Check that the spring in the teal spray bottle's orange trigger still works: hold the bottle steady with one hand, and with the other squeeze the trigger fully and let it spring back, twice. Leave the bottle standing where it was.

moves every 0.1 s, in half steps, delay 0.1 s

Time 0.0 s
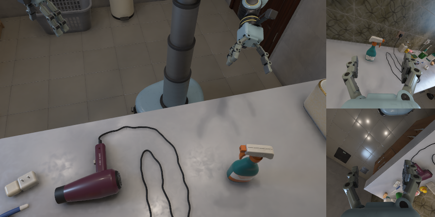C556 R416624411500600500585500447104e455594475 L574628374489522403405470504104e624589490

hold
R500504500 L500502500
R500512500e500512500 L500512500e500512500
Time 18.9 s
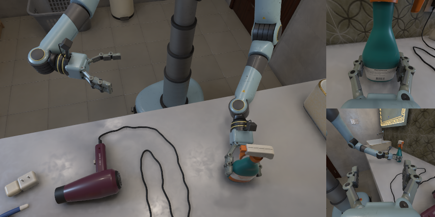C556 R473638375599506488488505401104e449608450 L574685311494518402400500506079e607644435

L501502503500500500525
hold
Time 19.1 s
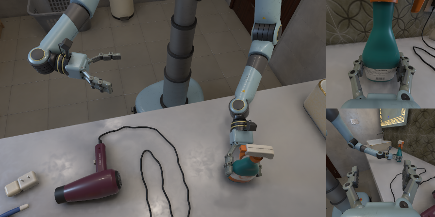C556 R473638375599506488488505401104e449608450 L574685311494518402400500506079e607644435

hold
L500500500
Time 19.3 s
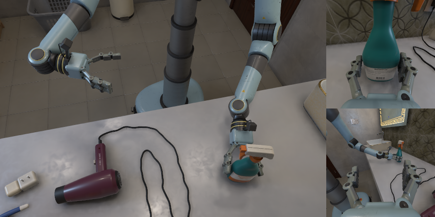C556 R473637375599506488488505401104e449608450 L574685312494518402400500506095e607644435

hold
hold
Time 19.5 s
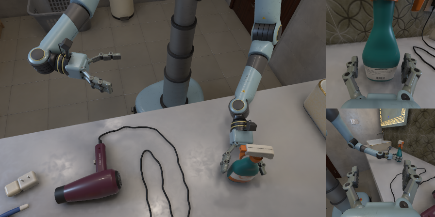C556 R473637375599506488488505401104e449608450 L574685311494518402400500506104e607644435

L500496504
L501484518
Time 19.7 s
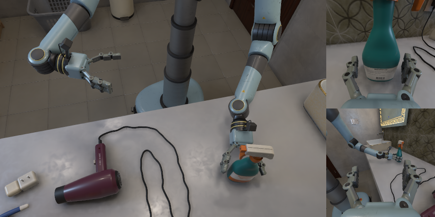C556 R473638375599506488488505401104e449608450 L574685311494518402400500506104e607644435

L503470534
L503458549
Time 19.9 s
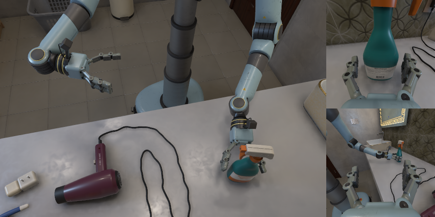C556 R473638375599506488488505401104e449608450 L574683314494518402400500506104e608644436

L503448560
L503444564
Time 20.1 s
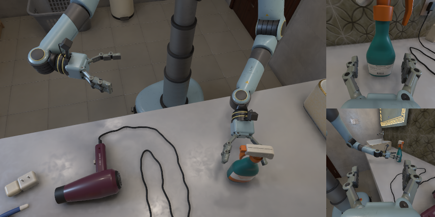C556 R473637375599506488488505401104e449608450 L574678320494518402400500506104e612643441

L502444564
L502450553
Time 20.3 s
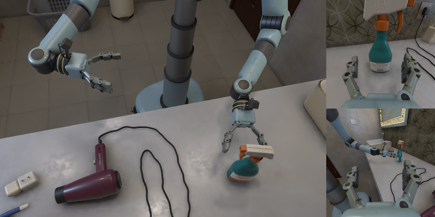C556 R473637375599506488488505401104e449608450 L575673327494519402400500506104e617641447

L502462538
L502478520
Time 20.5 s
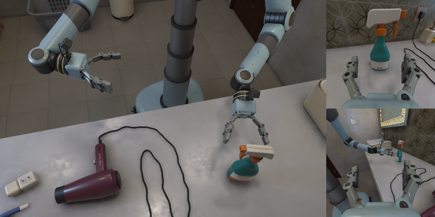C556 R473637375599506488488505401104e448608450 L575668332494519402400500506104e622640451

hold
R500500500
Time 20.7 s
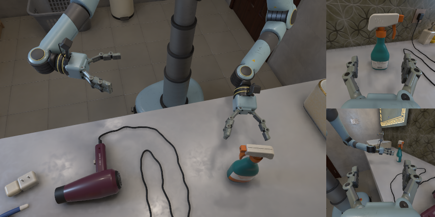C556 R473637375599506488488505401104e449608450 L575666334494519402400500506104e624639453

hold
hold
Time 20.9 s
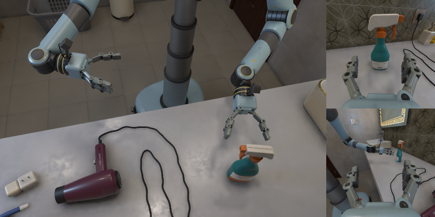C556 R473638375599506488488505401104e449608450 L575666334494518402400500506104e624638453

hold
hold
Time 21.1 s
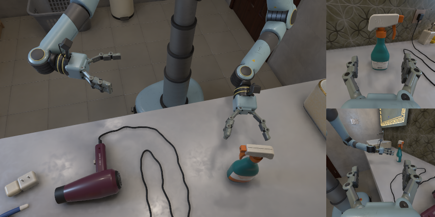C556 R473638375599506488488505401104e448608450 L575666334494518402400500506104e624639453

hold
hold
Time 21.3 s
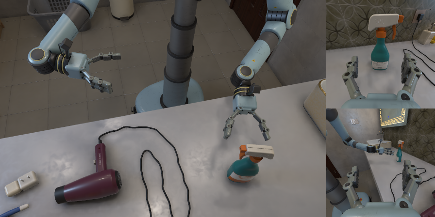C556 R473638375599506488488505401104e448608450 L575666333494518402400500506104e624639453

hold
hold
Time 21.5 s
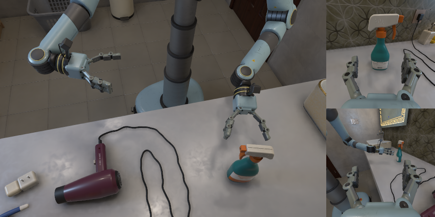C556 R473638375599506488488505401104e448608450 L575666333494518402400500506104e624639453

hold
hold
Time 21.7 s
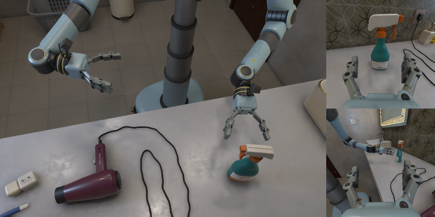C556 R473638375599506488488505401104e448608450 L575666333494518402400500506104e624639453

hold
hold
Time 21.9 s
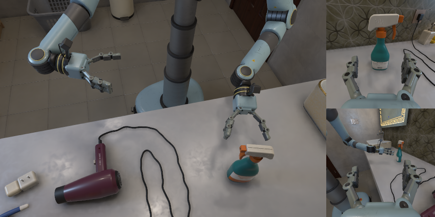C556 R473638375599506488488505401104e448608450 L575666333494518402400500506104e624639453

hold
hold
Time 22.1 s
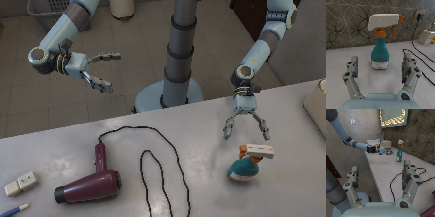C556 R473638375599506488488505401104e448608450 L575666333494518402400500506104e624639453

done
